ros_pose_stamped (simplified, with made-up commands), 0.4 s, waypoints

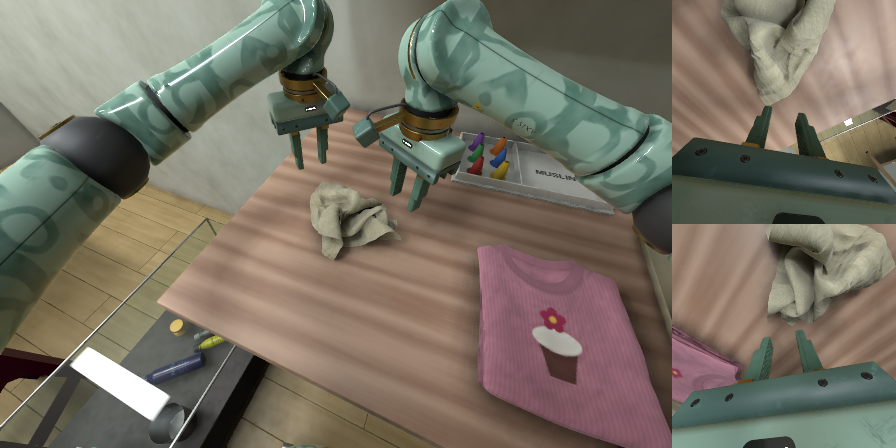R 540 -60 91, -1 -1 -100, 76 66 -1, 33. L 613 113 94, -1 -1 -100, -51 86 0, 34. Base. Head 8 50. Camera 212 11 397, 63 9 -77, 13 -99 0
right_pose: {position: {x: 0.5405, y: -0.0604, z: 0.0907}, orientation: {x: -0.415, y: -0.910, z: 0.004, w: 0.002}}
right_gripper: {position: 0.0334}
left_pose: {position: {x: 0.6127, y: 0.1127, z: 0.0942}, orientation: {x: 0.264, y: -0.965, z: 0.001, w: 0.004}}
left_gripper: {position: 0.0340}
base: {forward: 0.0000, left: 0.0000, turn_left: 0.000}
head: {pan: 0.135, tilt: 0.877}

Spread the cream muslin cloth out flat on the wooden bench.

right_pose: {position: {x: 0.5485, y: -0.0527, z: 0.0780}, orientation: {x: -0.386, y: -0.922, z: 0.005, w: 0.002}}
left_pose: {position: {x: 0.6382, y: 0.1024, z: 0.0809}, orientation: {x: 0.170, y: -0.986, z: 0.001, w: 0.001}}
base: {forward: 0.0000, left: 0.0001, turn_left: 0.000}
head: {pan: 0.133, tilt: 0.876}
